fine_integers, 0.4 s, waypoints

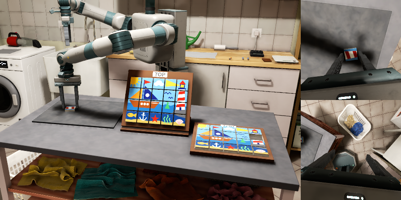R 509 -280 300, 0 0 -100, -36 -93 0, 128. L 653 164 32, 0 1 -100, 90 -44 0, 60. Base. Camera 1040 1654 610, -48 -81 -35, -86 51 0
50868,-27963,30028,-30878,5784,70,12800,65280,16419,3188,-26659,-16546,-60,6015,0,0,0

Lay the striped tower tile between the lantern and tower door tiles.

50846,-27964,30039,-30876,5783,79,12800,65279,16417,2855,-26667,-16554,-77,6015,1,-4,-2
